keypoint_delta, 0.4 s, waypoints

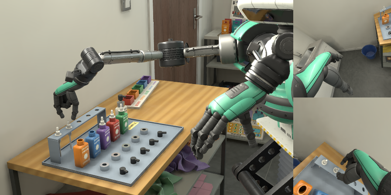R -279 495 1201, 0 100 0, -92 0 40, 16, tips 15 25 124, 15 69 125, 6 43 74, -10 40 66, -22 39 59. L 144 362 697, 0 100 0, 99 0 16, 96, tips 15 12 123, 21 -106 124, 4 -106 125, -13 -107 122, -28 -104 102. Base. Camera 636, -1 34 94, 100 3 0

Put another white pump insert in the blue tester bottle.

R500528500503501497495501501t500500500i500500500m500500500r500500500l500500499 L500500500 B500500500
